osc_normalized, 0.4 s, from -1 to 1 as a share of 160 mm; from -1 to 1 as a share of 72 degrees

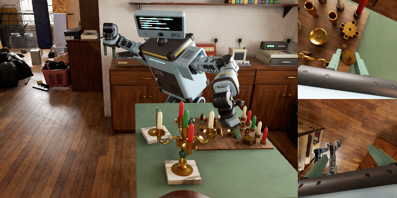R 320 -388 234, 0 0 -100, 0 -100 0, 110. L 331 772 68, -41 21 -89, 46 89 0, 34. Base. Camera 1362 1376 702, -58 -72 -38, -78 63 1

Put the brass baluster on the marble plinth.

[0.000, 0.000, 0.000, 0.000, 0.000, 0.000, -1.00, 0.278, -0.355, 0.257, -0.001, 0.001, -0.318, 1.00, 0.000, 0.000, 0.000]
